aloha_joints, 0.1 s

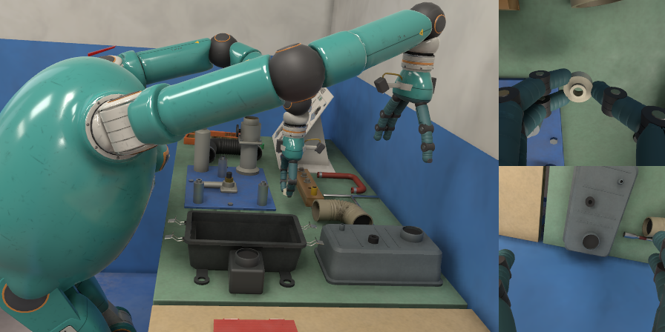R joints 132 70 -89 59 107 -106 -73, 589 -362 302, 0 0 -100, 0 100 0, 126, tips 0 -75 146, 12 74 147, -12 74 147. L joints 128 32 -100 83 -69 70 -36, 508 -34 80, 1 -1 -100, -30 -95 1, 17, tips 0 16 144, 12 -18 146, -12 -19 146. Torso joints 408. Base. Camera -64 -1194 572, 35 88 -32, 94 -34 7
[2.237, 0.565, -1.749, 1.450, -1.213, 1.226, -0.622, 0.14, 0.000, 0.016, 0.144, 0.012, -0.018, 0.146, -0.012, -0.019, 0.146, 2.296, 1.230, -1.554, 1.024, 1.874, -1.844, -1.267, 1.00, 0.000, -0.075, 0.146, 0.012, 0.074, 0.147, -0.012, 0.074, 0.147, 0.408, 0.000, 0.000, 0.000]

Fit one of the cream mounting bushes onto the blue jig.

[2.243, 0.654, -1.708, 1.561, -1.232, 1.267, -0.883, 0.02, 0.000, 0.003, 0.139, 0.012, -0.008, 0.142, -0.012, -0.008, 0.142, 2.296, 1.229, -1.555, 1.023, 1.873, -1.845, -1.267, 1.00, 0.000, -0.075, 0.146, 0.012, 0.074, 0.147, -0.012, 0.074, 0.147, 0.408, 0.000, 0.000, 0.000]
